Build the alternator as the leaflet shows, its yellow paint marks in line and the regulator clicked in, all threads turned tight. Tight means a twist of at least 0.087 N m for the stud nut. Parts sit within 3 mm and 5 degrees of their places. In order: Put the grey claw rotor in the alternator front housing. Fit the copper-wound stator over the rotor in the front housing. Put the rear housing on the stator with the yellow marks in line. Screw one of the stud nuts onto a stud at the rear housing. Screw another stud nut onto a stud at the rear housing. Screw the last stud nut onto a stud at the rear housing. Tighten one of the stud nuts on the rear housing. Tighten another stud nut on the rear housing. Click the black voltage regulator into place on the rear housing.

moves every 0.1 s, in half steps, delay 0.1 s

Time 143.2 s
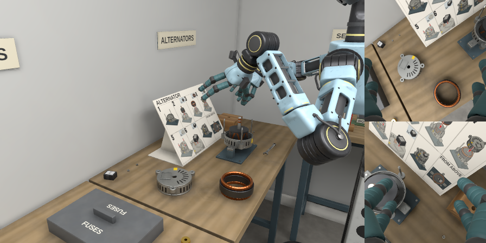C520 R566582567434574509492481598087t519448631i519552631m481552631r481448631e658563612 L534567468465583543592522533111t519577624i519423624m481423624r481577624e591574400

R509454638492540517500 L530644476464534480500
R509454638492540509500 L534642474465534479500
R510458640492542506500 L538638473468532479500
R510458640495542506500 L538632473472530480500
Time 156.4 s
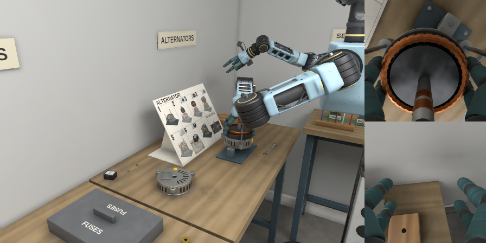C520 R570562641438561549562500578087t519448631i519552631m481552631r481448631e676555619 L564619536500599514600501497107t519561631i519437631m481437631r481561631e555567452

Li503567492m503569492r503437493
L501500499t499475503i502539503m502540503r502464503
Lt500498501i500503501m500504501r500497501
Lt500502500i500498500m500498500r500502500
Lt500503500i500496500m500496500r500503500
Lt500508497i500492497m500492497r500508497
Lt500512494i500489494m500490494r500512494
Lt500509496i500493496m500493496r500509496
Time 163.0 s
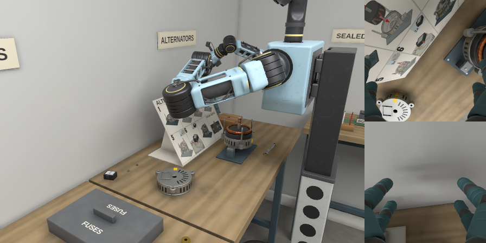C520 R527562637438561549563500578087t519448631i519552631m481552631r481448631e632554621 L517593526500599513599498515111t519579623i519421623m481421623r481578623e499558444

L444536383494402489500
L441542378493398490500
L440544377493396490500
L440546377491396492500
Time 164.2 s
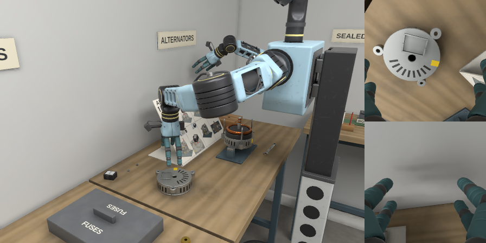C520 R527562637438561549563500578087t519448631i519552631m481552631r481448631e632554621 L489616470500600502476498597111t519579623i519421623m481421623r481579622e520542402

L481522461499466501500
L489512476499482501500
hold
hold
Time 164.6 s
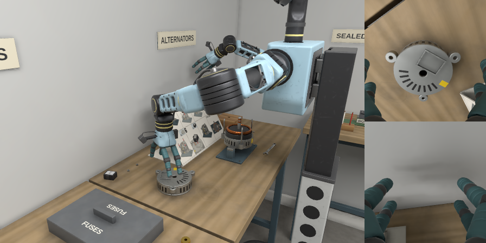C520 R527562637439561550563500578087t519448631i519552631m481552631r481448631e632554621 L484621462500600500453500588111t519579623i519421623m481421623r481579622e522540400

hold
L503498500500500500500
hold
L503508500i500501501m500501501r500500501
L501528499500502500500
L503550497500504500500
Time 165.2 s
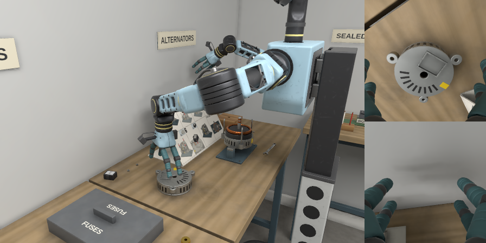C520 R527562637438561550563500578087t519448631i519552631m481552631r481448631e632554621 L484622461500600500453500588111t519579623i519421623m481421623r481579623e522540400

L503570497
L503572497
L501562499
L503542500
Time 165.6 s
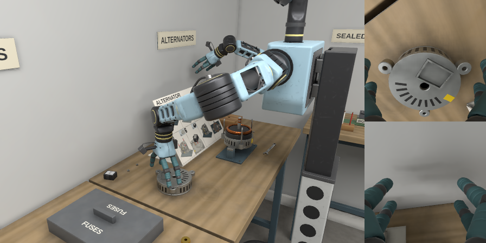C520 R527562637439561550563500578087t519448631i519552631m481552631r481448631e632554621 L484633461500600500454500589111t519579623i519422624m481422623r481579623e520545402

L503522500
hold
hold
hold
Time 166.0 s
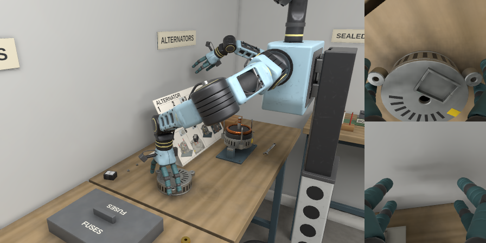C520 R527562637439561550563500578087t519448631i519552631m481552631r481448631e632554621 L484637461500600500454500589111t519579623i519422624m481422623r481579623e520547403

hold
hold
L500498500
hold
hold
L501500501
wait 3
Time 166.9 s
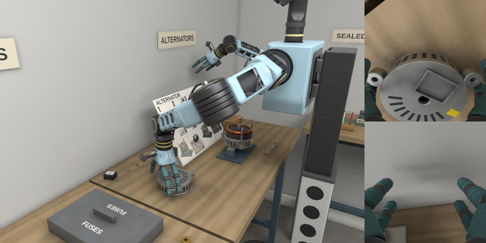C520 R527562637439561550563500578087t519448631i519552631m481552631r481448631e632554621 L484637461500600500454500589111t519579623i519422624m481422623r481579623e520547403

Lt500494504i500507504m500506504r500492505
Lt500488508i500513508m500512508r500486508
Lt500488507i500512507m500512507r500487507
Lt500487504i500512504m500513504r500487504
Lt500487502i500512502m500501500r500501500
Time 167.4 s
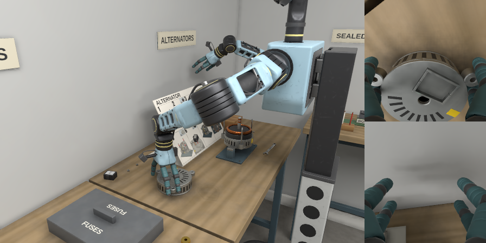C520 R527562637439561550563500578087t519448631i519552631m481552631r481448631e632554621 L484637461500600500454500589111t519567630i519432630m481429629r481570629e520547403

Lt500487500i500513500
Lt500489500i500512500m500499500r500502500
Lt500489500i500511500
Lt500489500i500512500
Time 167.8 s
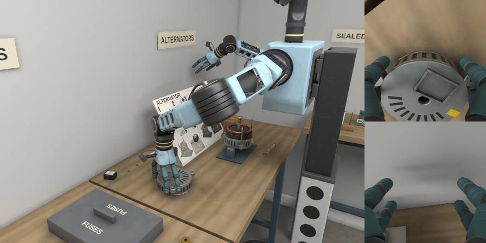C520 R527562637439561550563500578087t519448631i519552631m481552631r481448631e632554621 L484637461500600500454500589088t519551631i519447631m481428628r481572628e520547403

Lt500489500i500512500
Lt500489500i500511500
Lt500499500i500501500m500503501r500494502
Lt500488499i500522498m500526508r500471508
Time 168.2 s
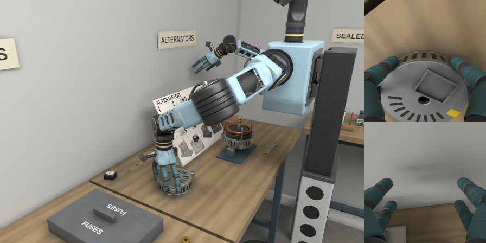C520 R527562637439561550563500578087t519448631i519552631m481552631r481448631e632554621 L484637461500600500454500589066t519540631i519457631m481428628r481572628e520547403

Lt500474494i500543489m500550507r500447506
Lt500463488i500557477m500568500r500431499
Lt499467489i500553477m500567499r500431497
Lt498470490m500567498r500433497
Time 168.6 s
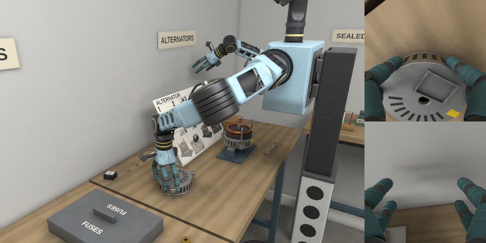C520 R527562637438561550563500578087t519448631i519552631m481552631r481448631e632554621 L484637461500600500454500589052t521532630i519463632m481432630r481566631e520547403

Lm500565498r500432496
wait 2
L501500499
L501494499
L501486499
L501470499
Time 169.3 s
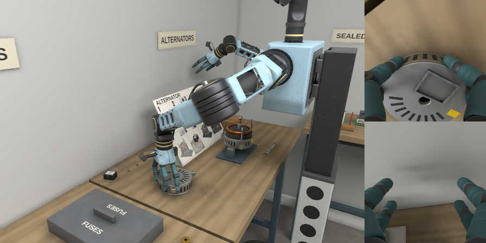C520 R527562637439561550563500578087t519448631i519552631m481552631r481448631e632554621 L484637461500600500454500589051t521531630i519463632m481433630r481566631e520547403

L503456500
L503442500
L503434500
L503438500
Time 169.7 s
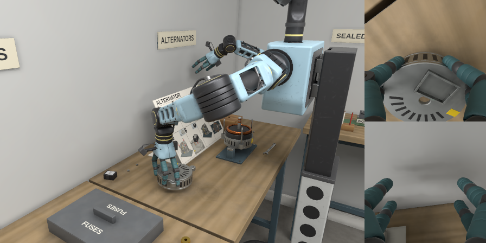C520 R527562637439561550563500578087t519448631i519552631m481552631r481448631e632554621 L484628461499600500454500589050t521530630i519464631m481433630r481566631e521543401

L503450500
L503468500
hold
hold
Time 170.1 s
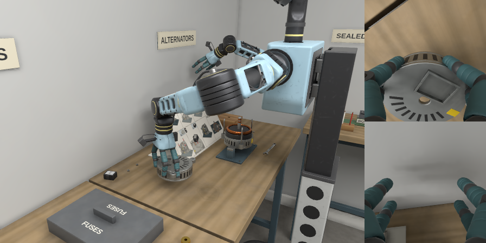C520 R526562637439561550563500578087t519448631i519552631m481552631r481448631e632554621 L484622461499600500454500589050t521530630i519464631m481433630r481566631e522540400

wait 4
L504498501
hold
hold
hold
L512484514500508500500
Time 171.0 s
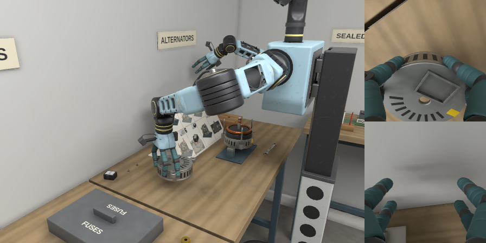C520 R526562637439561550563500578087t519448631i519552631m481552631r481448631e632554621 L484622461499600500454500589050t521530630i519464631m481433630r481566631e522540400

L520470529500518500500
L535450554500532500500
L546434572500542500500
L555422588500552500500
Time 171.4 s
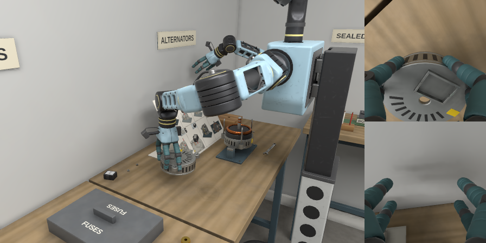C520 R526562637439561550563500578087t519448631i519552631m481552631r481448631e632554621 L489616469499600500469500595050t521530630i519464631m481433630r481566631e520542402

L561418597500558497500
L566418599500562497500e449546559
L571422600500562497500e441546576
L578430601500564500500e437542592
